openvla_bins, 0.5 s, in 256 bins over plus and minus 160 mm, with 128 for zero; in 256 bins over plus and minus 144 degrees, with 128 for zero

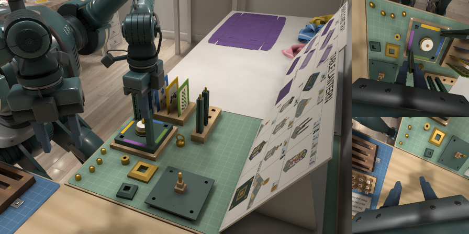R -212 48 574, 4 82 57, 98 -14 14, 45. L -70 -14 765, 3 82 57, 42 -53 74, 15. Base. Camera 563, -3 -82 -57

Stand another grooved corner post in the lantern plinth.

128 128 128 128 128 128 105 128 130 129 128 128 128 58 128 128 128
